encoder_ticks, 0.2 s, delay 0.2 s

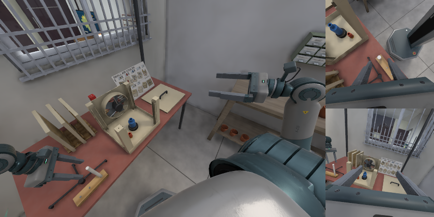R joints -17 42 73 140 -72 77 -18, 373 -435 506, 83 50 -23, 53 -84 9, 128. L joints 89 65 -109 128 -91 56 -35, 438 238 207, -3 -37 -93, -100 8 0, 60. Torso joints 764. Base. Camera 122 -38 773, 61 -33 -72, -47 -88 0
1850,2522,2875,3636,1224,2928,1845,128,3056,2784,805,3503,1018,2680,1649,60,764,0,0,2048

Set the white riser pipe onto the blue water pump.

1849,2520,2874,3636,1223,2928,1842,128,2981,2723,782,3472,925,2622,1703,60,766,0,0,2048
